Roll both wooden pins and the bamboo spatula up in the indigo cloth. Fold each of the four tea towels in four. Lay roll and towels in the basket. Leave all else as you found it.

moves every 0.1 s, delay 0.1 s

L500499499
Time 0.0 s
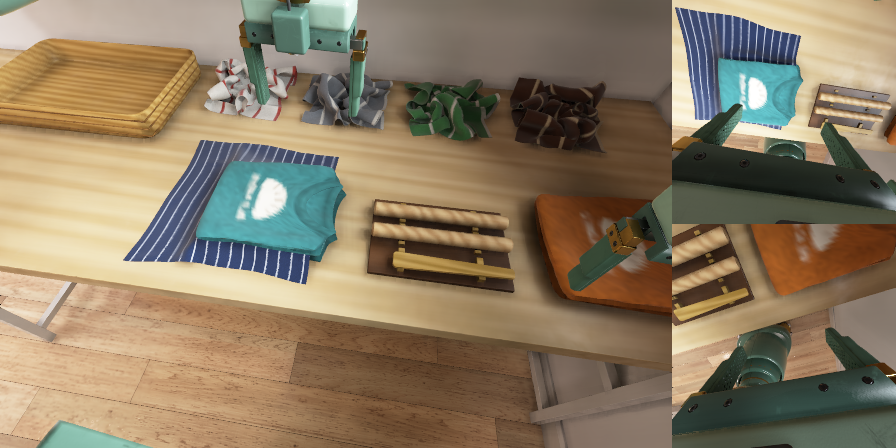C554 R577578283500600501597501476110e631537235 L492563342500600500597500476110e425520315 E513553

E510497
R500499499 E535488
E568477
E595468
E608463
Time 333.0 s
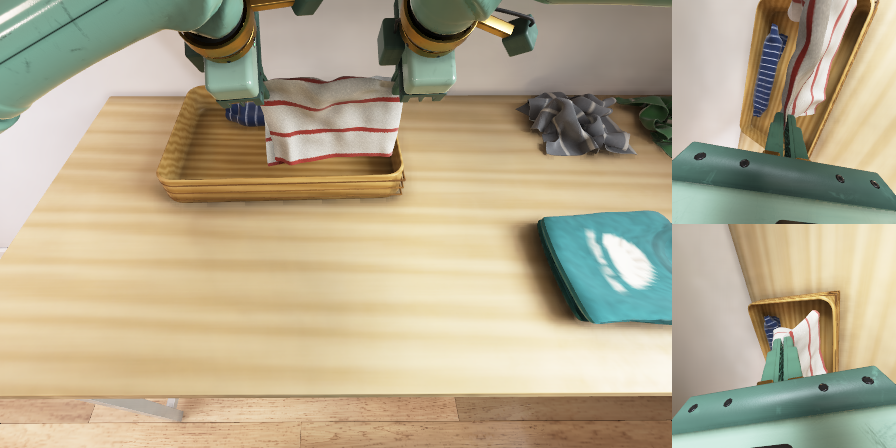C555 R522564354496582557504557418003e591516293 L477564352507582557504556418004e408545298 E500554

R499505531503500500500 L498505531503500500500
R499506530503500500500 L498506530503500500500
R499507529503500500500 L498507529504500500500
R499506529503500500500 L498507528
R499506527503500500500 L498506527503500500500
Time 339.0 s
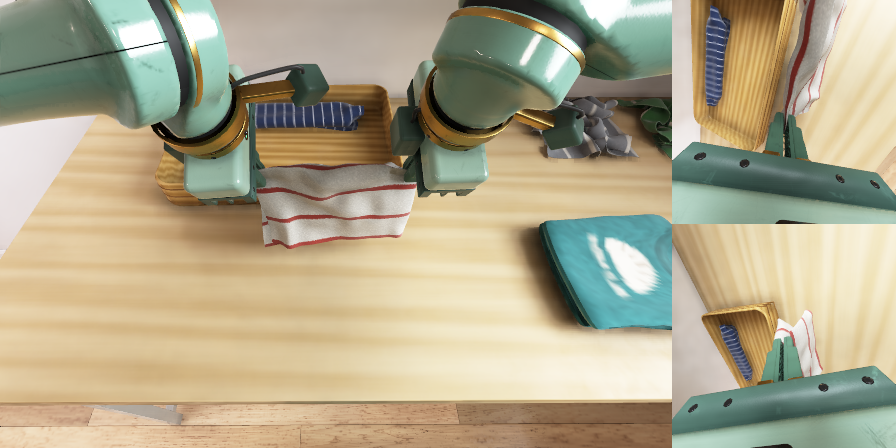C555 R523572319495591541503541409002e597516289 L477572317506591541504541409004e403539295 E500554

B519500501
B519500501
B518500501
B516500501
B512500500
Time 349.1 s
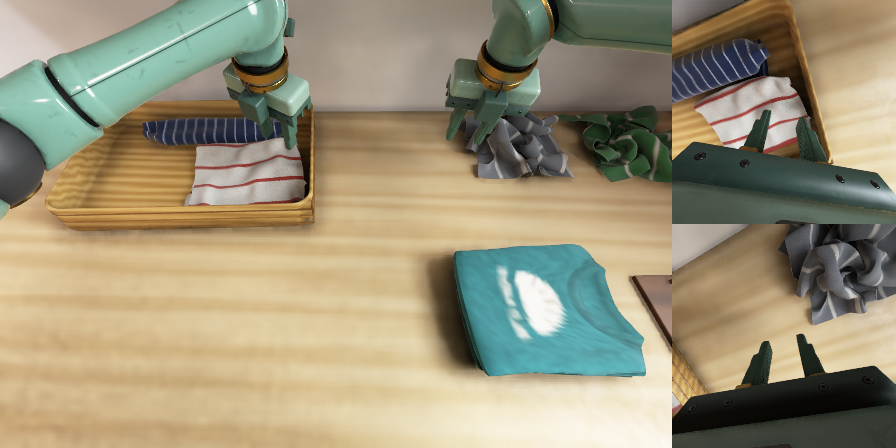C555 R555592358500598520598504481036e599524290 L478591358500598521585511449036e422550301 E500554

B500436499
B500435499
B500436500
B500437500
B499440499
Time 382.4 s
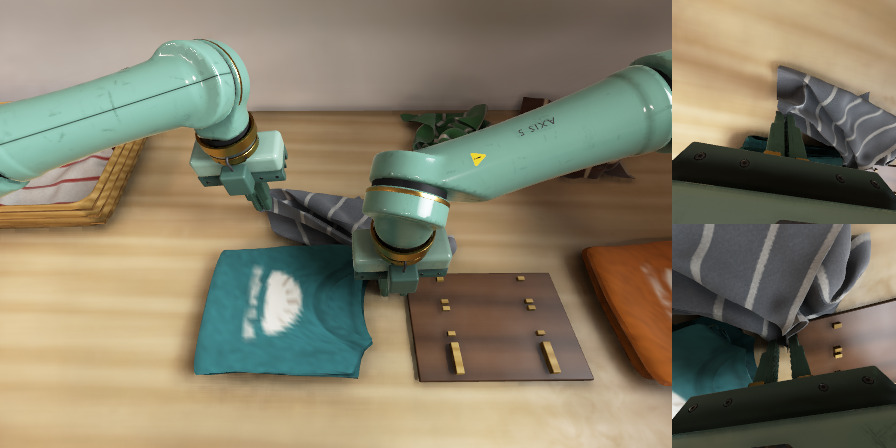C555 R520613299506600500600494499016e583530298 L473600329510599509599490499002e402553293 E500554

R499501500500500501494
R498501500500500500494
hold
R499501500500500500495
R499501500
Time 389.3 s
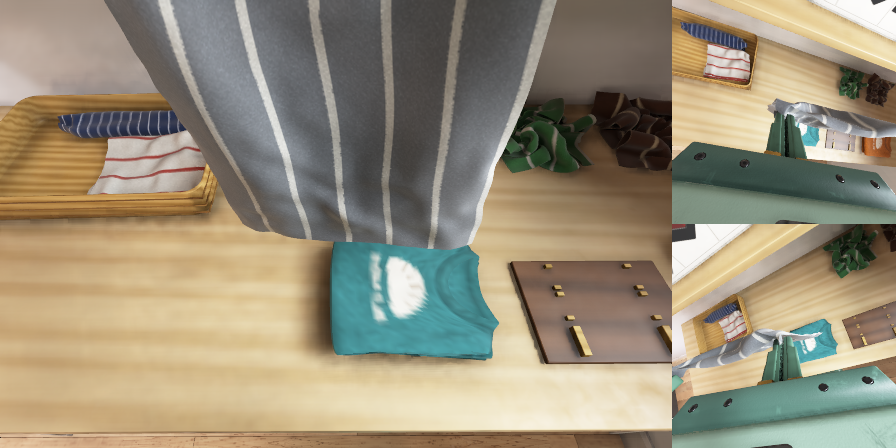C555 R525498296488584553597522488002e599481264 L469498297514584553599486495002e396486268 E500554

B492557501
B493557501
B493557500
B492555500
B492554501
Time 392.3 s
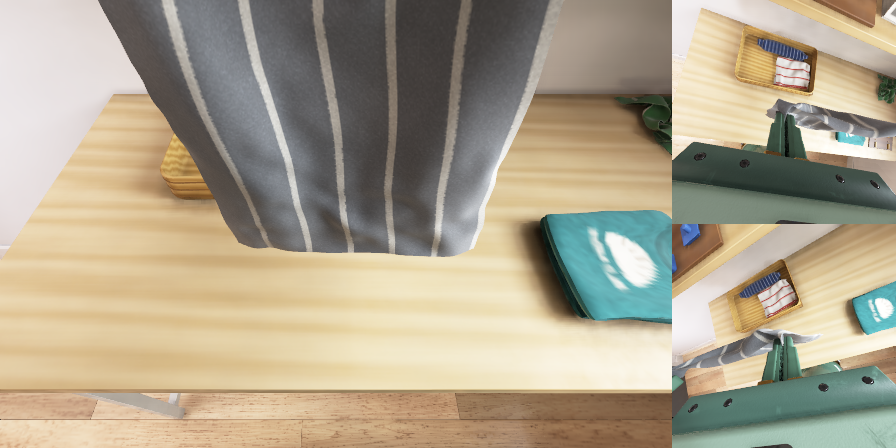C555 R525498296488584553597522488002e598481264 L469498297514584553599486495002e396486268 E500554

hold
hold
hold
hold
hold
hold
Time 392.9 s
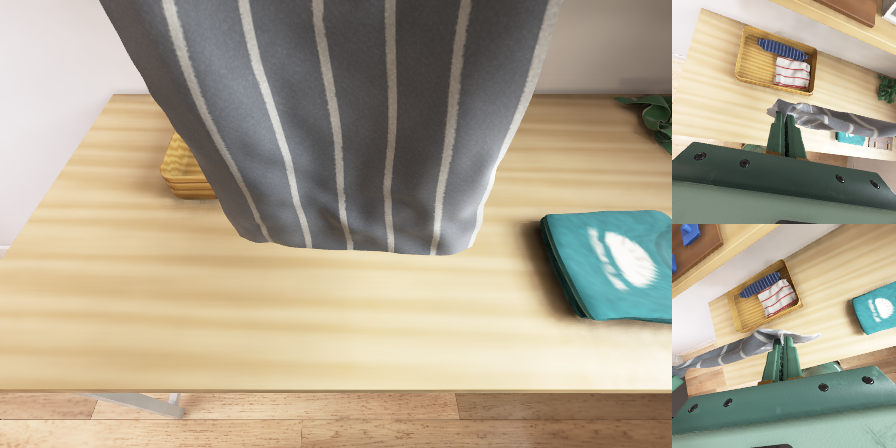C555 R525498296488584553597522488002e598481264 L469498297514584553599486495002e396486268 E500554

hold
hold
hold
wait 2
B499500500
B491500500
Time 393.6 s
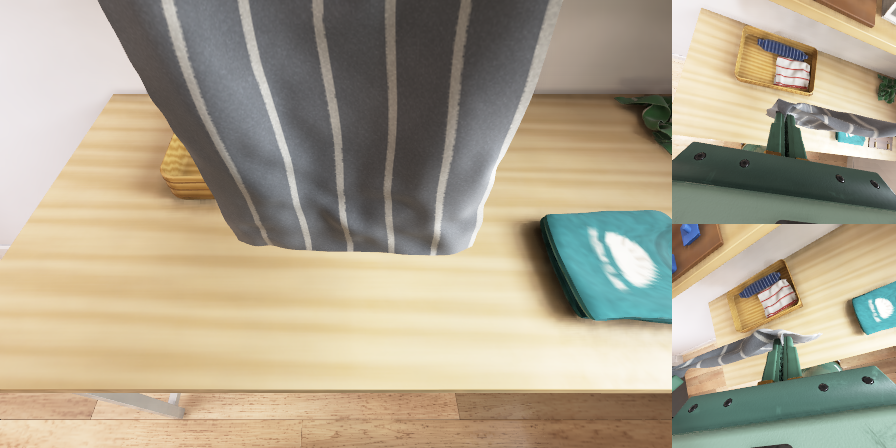C555 R525498296488584553597522488002e598481264 L469498297514584553599486495002e396486268 E500554

B477500500
B463500500
B453500500
B448500501
B448500501
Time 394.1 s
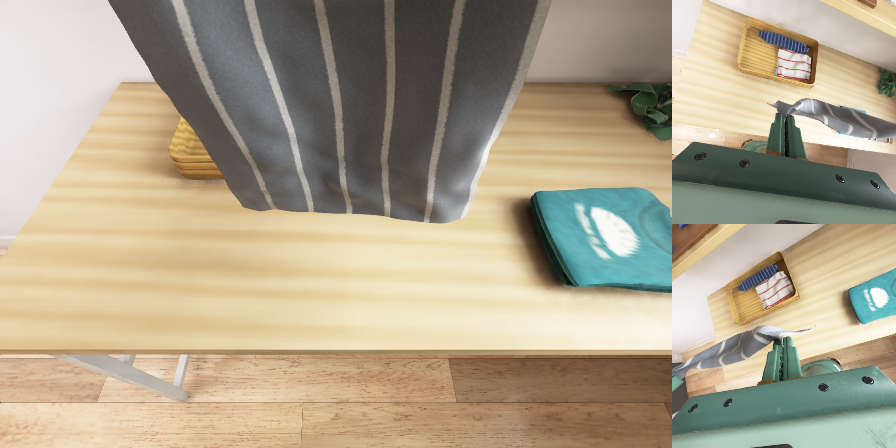C555 R525497296488584553597522488002e598481264 L469498297514584553599486495002e396486268 E500554

B453499500
B464499500
B478500500
hold
hold
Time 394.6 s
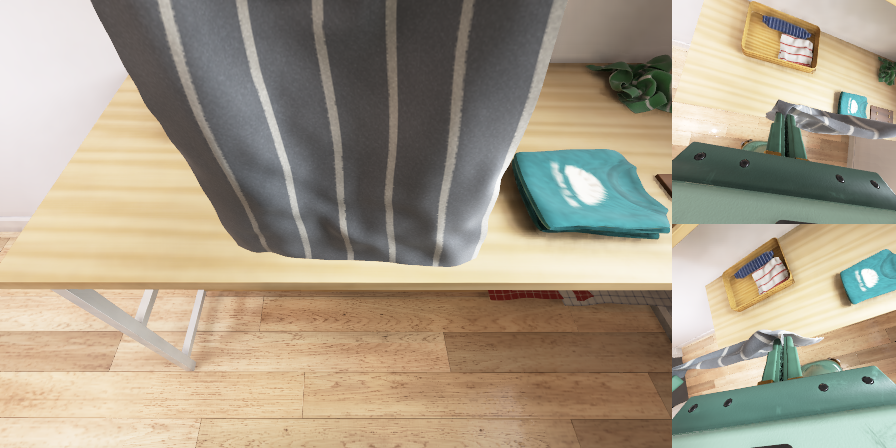C555 R525497296487583554597522488002e598482265 L469498297514584553599486495002e396486269 E500554

hold
hold
hold
hold
hold
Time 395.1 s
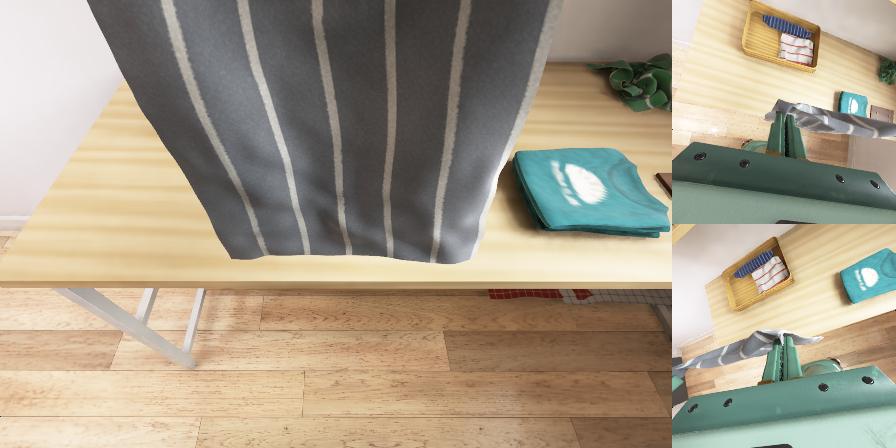C555 R525497296488584553597522488002e598481264 L469498297514584553599486495002e396486269 E500554

hold
hold
hold
R501514492 L500513492
R501528484 L500526486
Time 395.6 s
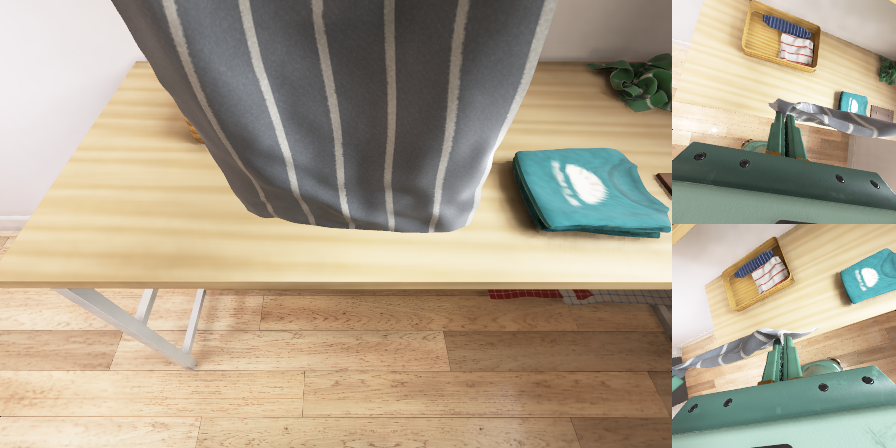C555 R525498296488584553597522488002e598481264 L469498297514584553599486495002e396486268 E500554

R501531484500501500500 L499530486500501500500
R501530488 L500529489
R501530493498500500500 L500530493
R501530496 L500530496498500500500e496513509
R500529497498500501500 L500529497
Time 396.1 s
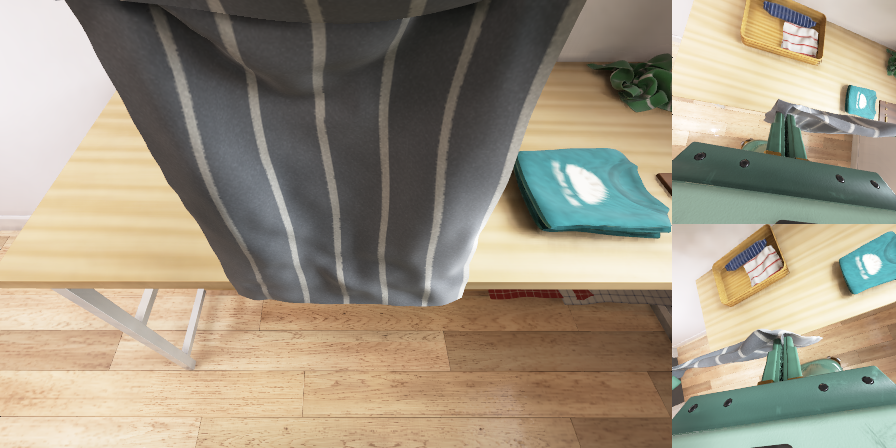C555 R526514290488584553597522487002e602487268 L468514291514584553599486494002e391491269 E500554

R499529498498500501500 L500529498498500500500
R500526498498500500500 L500526498
R501523500 L500524499498501500500
R500521508499500500500 L500521508
R500519518 L500519518
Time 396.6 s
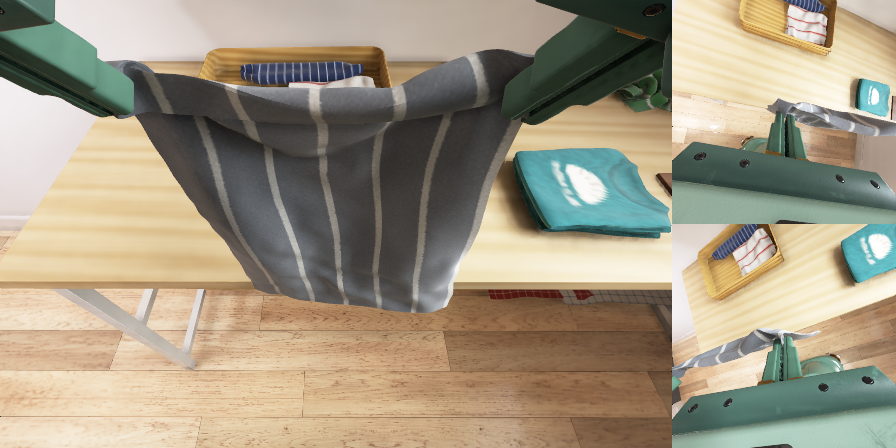C555 R526529289488585551597522487002e603494273 L468530290515585550599486494002e389497274 E500554

R500515528 L500516528500499501500e502520516
R500511533 L500511533e503522517
R500506532 L500506532e501518512
R500502529 L499502529e501515509
R500500527 L499500527e501513508
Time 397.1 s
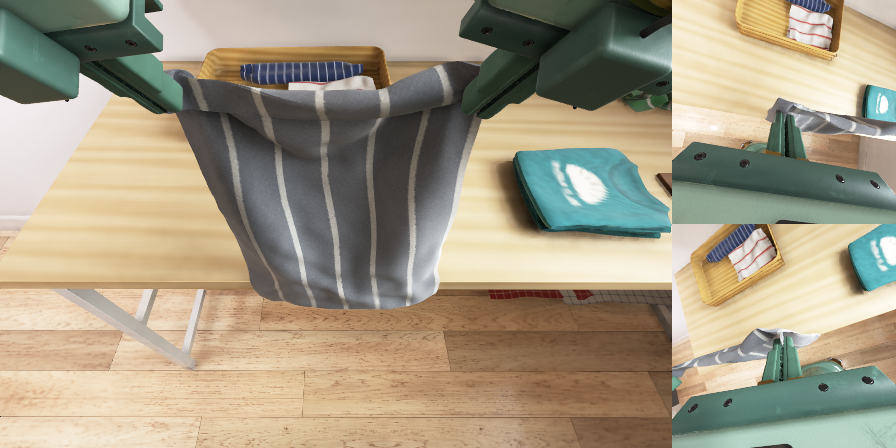C555 R526537304488586549597522486002e604501277 L469537305514586549599487495002e390508281 E500554

R500499528 L500500528
R500499528 L500500528
R500500527 L500500527
R500499527 L500500527
R500499527 L500500527
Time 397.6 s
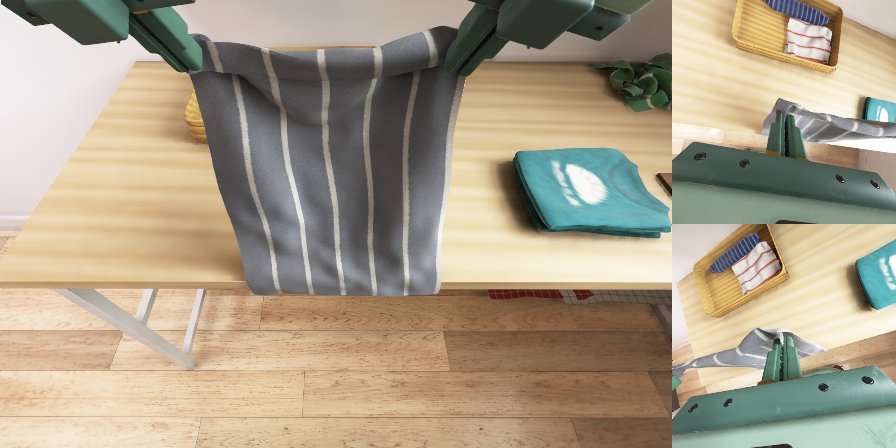C555 R526538320488586550597522486002e603503280 L469538321514586549599487495002e392514286 E500554

R500499527 L500499527
R500499528 L500499528
R500499529 L500499529e510511510
R500499529 L499499529
R500500528 L500499529
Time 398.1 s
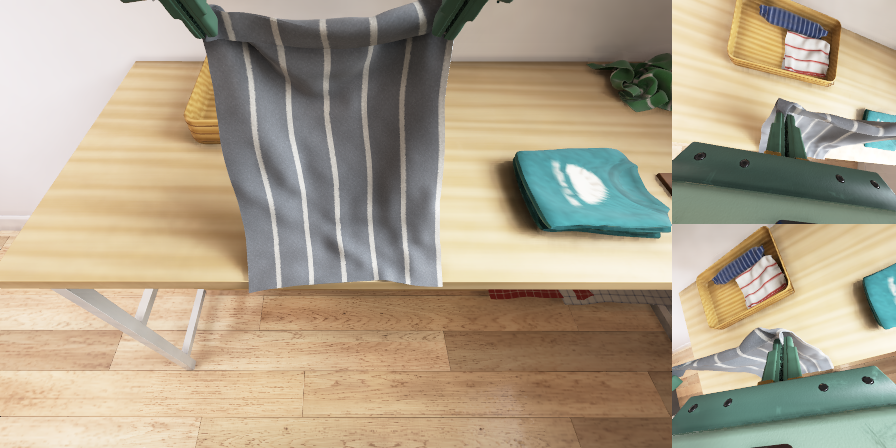C555 R527538336488586550597522486002e600505283 L469538337514586549599487495002e397519290 E500554

R500499527 L500500528
R500499526 L500500526
R500501524 L499500524500500500500
R500508521499500500500 L500508521499500500500
R500516519498499500500 L500517519498500500500
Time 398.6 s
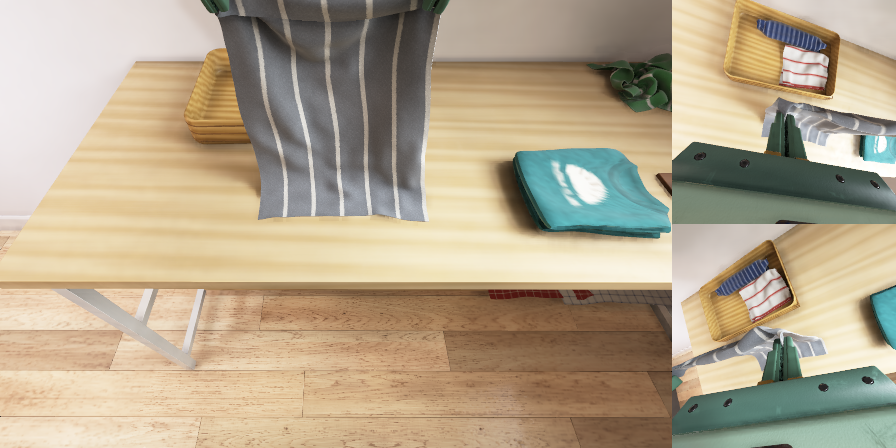C555 R527538351488586550597521486002e595507287 L469538352514586549599487495002e403523295 E500554

R499526517497499501500 L500526516497500500500
R500531514497500501500 L500531513497500500500
R500531510497500500500 L501531510498500500500
R500528507497500500500 L500528507498500500500
R500527504497500500500 L500527504497500500500e503519502
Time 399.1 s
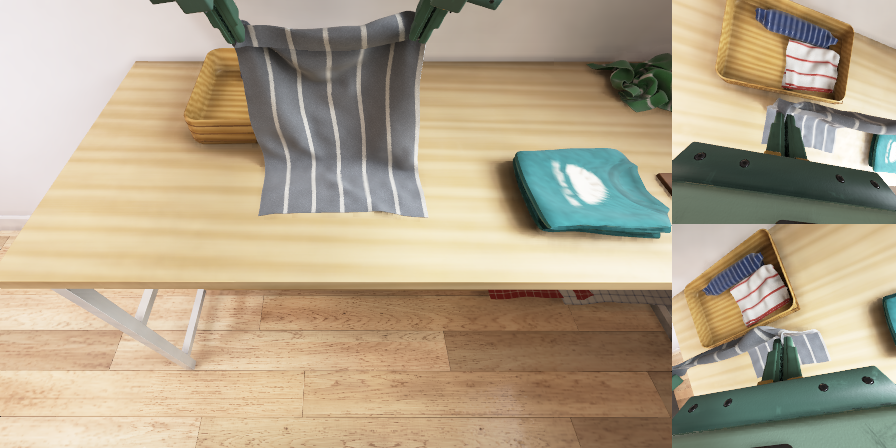C555 R527553360487589544597521486002e591514292 L470553361514589544599487495002e406531297 E500554

R500525503497500500500 L500525503497500499500
R500515501 L500515502
hold
L500499498
hold
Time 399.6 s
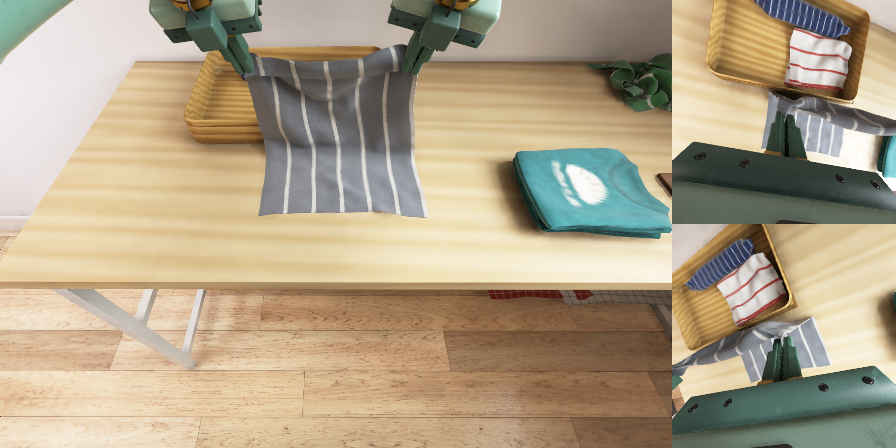C555 R527563362487590541597520485002e591520294 L470563363515590541599486495002e407538298 E500554

hold
hold
hold
R500500499 L500500499499500501500
R501509499498500500500 L501509498498500501500
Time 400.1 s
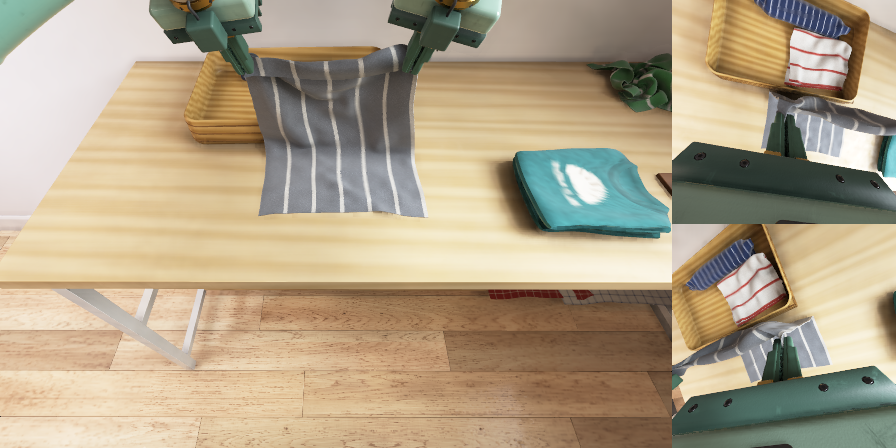C555 R527563362487590541597520485002e591520294 L470563363515590541599486495002e407538298 E500554

R503518497496499500500 L503518496496501500500
R503522496496499500500e503515502 L503522495495501500500
R503521495496500500500 L503521494495500500500
R503520492495500500500 L504520492495500500500
R504519491495500500500 L504520490496501500500
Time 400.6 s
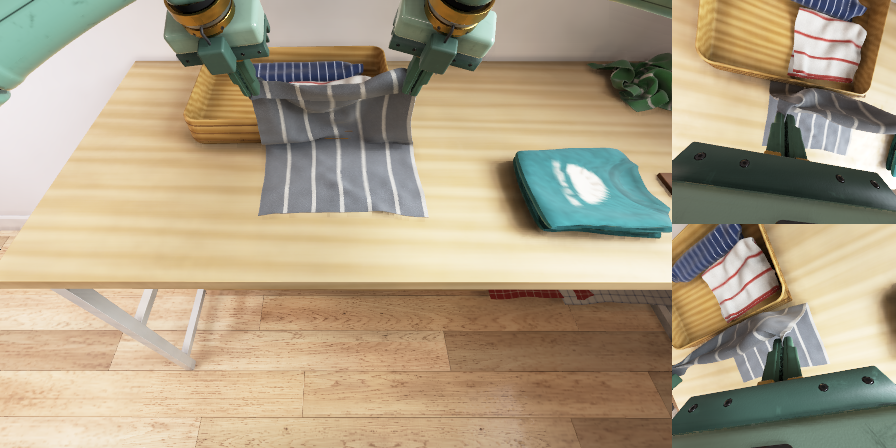C555 R528572360487593535597519484002e591524294 L471572361514593534599487496002e408541298 E500554

R504520489496500500500 L504520488496501500500
R504520488496500500500 L503519488495500500500
R504519487495500500500 L503519487495500500500
R503518487495499500500 L503519487496500500500
R504518487495498499500 L503518487496500501500
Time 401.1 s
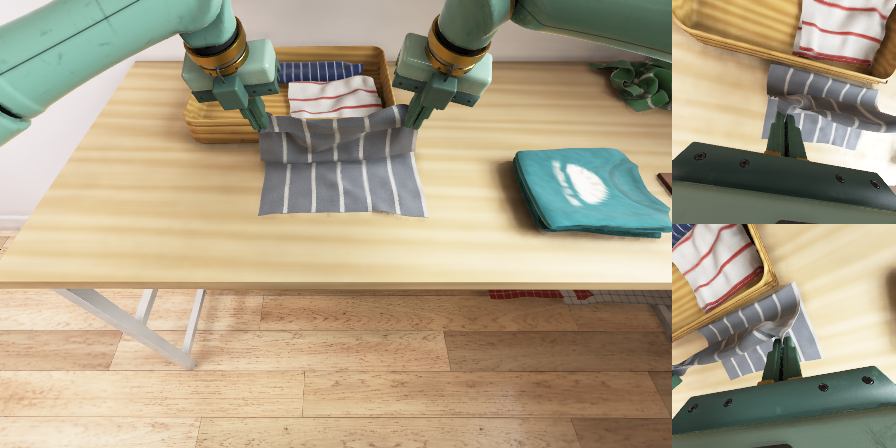C555 R530583354487596527597518483002e594529294 L473583355514596525599487496002e408546298 E500554

R504518487496498499500 L504518487495500501500
R503517487496497498500 L504517488495500501500
R503517488496497498500 L503516488496500502500
R502517488496497498500 L502517487496501502500
R503517487495497498500 L503517487495501501500
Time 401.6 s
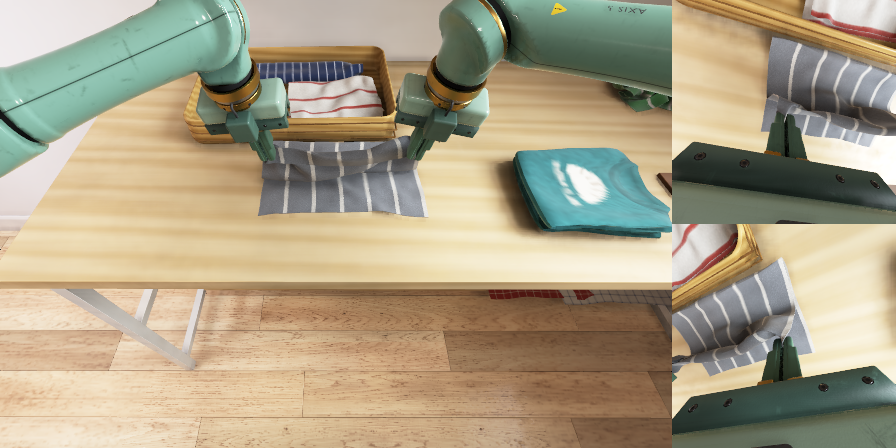C555 R532593348488598518598514486002e596533293 L474593348511598517599489497002e409550297 E500554

R502518486495497498500 L503517487495500502500
R502519486495497498500 L502519486494500502500
R502518487495496497500 L501519486494500502500
R501518488495496497500 L501518487495500502500
R501518489496497497500 L501518489496500502500
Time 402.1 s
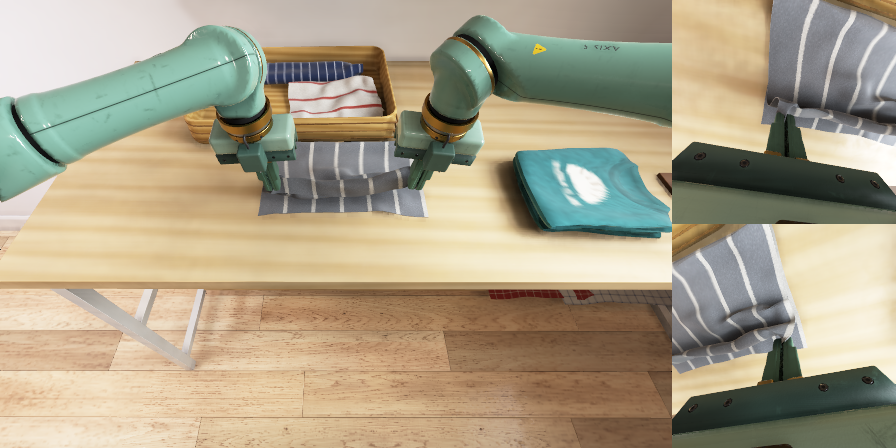C555 R533604340492599508599509492002e595537293 L475604341508599507600492498002e410554297 E500554

R501516491497498498500 L500516491497500502500
R500509494 L500509494
hold
R500500500
hold
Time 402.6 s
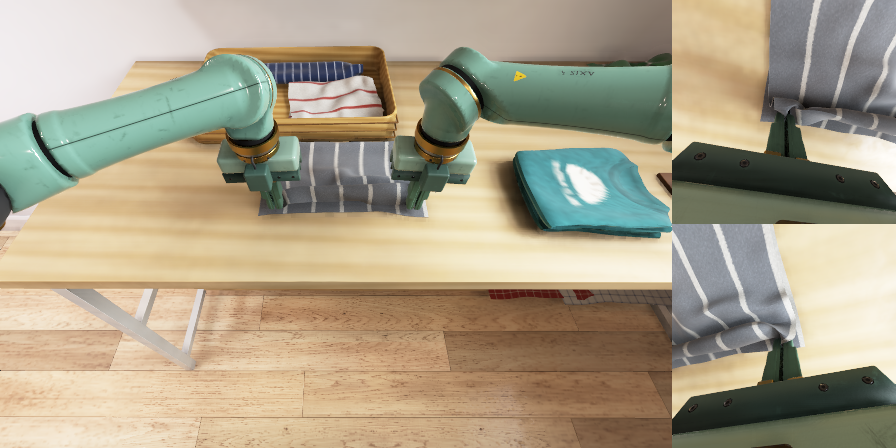C555 R533611337494600503600506494002e594540294 L476610338505600503600495498002e411556297 E500554

hold
hold
R500500500
R500502500
R500503499 L499501500
R500502499
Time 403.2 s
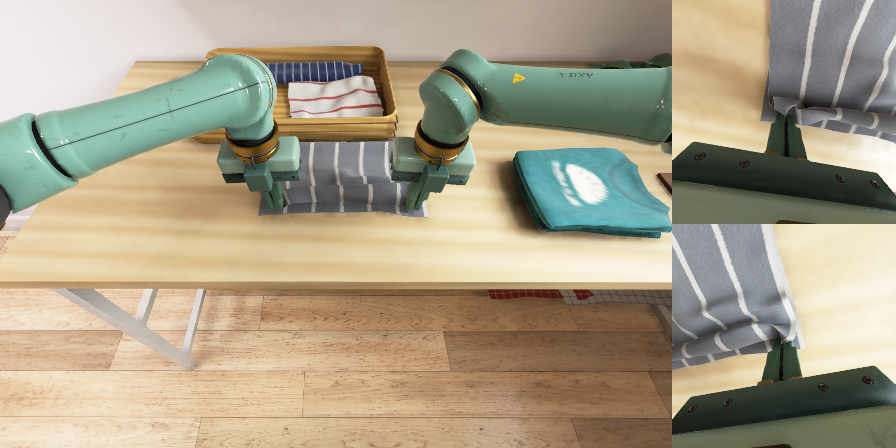C555 R533612337494600503600506494002e594540294 L476610338505600503600495498002e411556297 E500554

R500501500
hold
R500500499 L499501499
R500500497 L499501497
R500501493 L500501493
R500501489 L500500489
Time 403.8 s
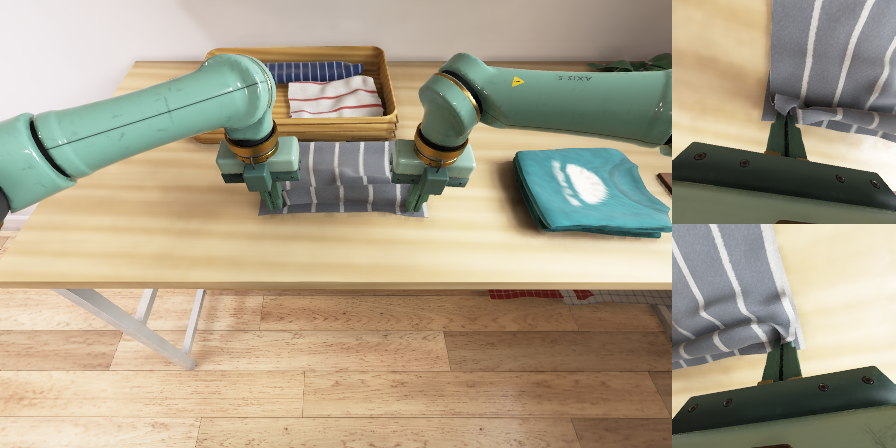C555 R533612336494600503600506494002e595541294 L475610337505600503600495498002e410556297 E500554

R500500485 L500499486
R500499481 L500500482
R500500480 L500501480
R500501479 L500501479
R500501480 L500501480
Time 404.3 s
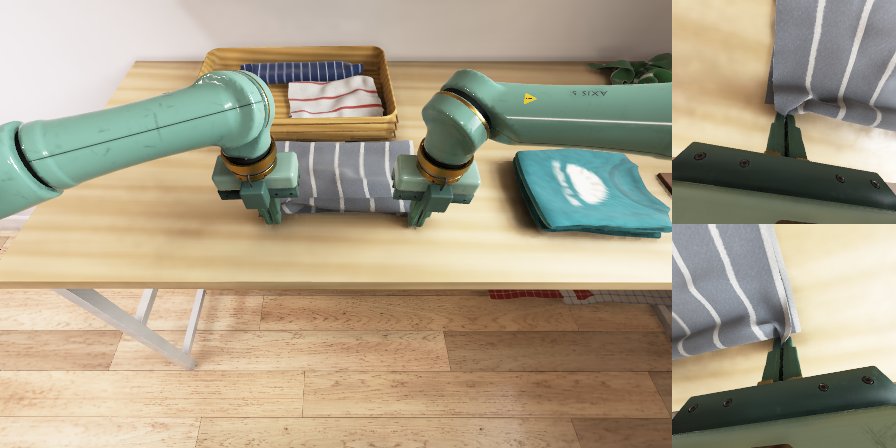C555 R533613328494600504600506494002e598541292 L475611329505600503600495498002e407556295 E500554

R500501482 L501501482
R500501485 L500501486
R500501490 L500501490
R500500494 L500501494
R500500497 L500500497
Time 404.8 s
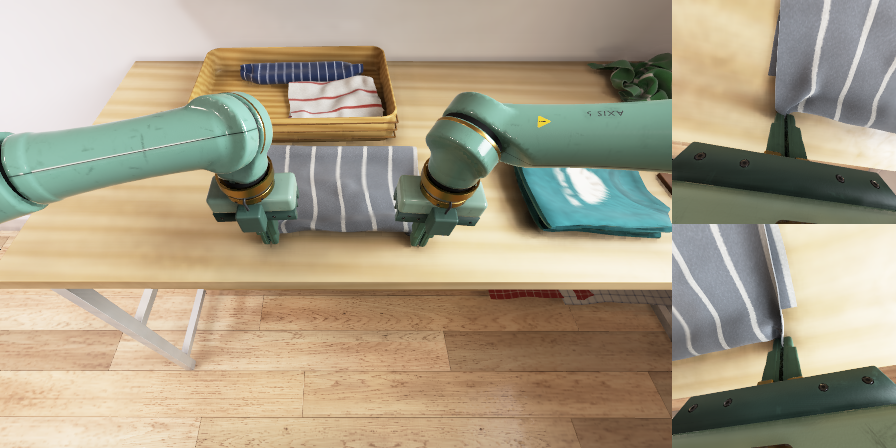C555 R533613320494600504600506494002e601541290 L475611320505600503600495498002e404557293 E500554

hold
hold
hold
R500484499503500500500 L500485501503500499500
R500468500506501501500 L500471502506500498500
R499461500507502502500 L500465501507500498500
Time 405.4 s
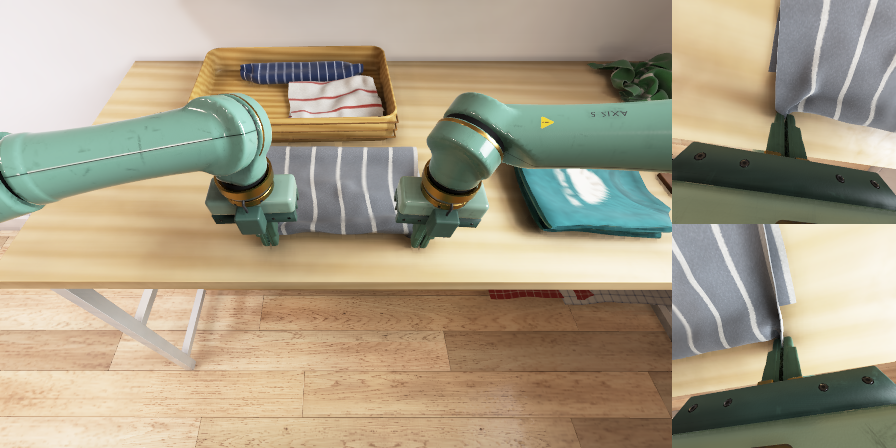C555 R533611319494600505600506494002e602540289 L475609320506600505600494498002e403555293 E500554

R498461499507503502500 L500464501507500498500
R499461499506503502500 L500462501507500498500
R498459500507504503500 L499460500508499498500
R498458499507505503500 L499458500508499498500
R498458498507504503500 L499458499507500498500e495478498
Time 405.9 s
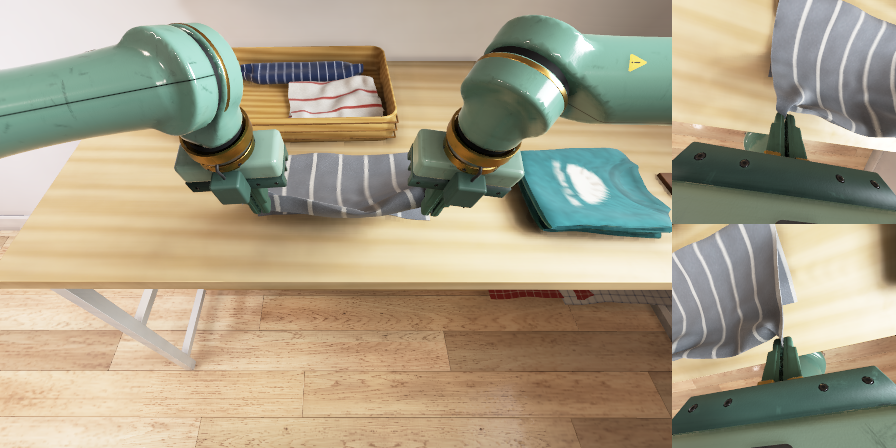C555 R532589319490598519599512490002e606529286 L475589320510598519599490497002e399543293 E500554

R498459499507504503500 L498459499507500498500e495479497
R499460499507505503500 L499459498507500498500e496478497
R498462498506503502500 L499461498506500499500
R498464498505501501500 L499464498505500500500
R498465498505500500500 L498465498505500500500
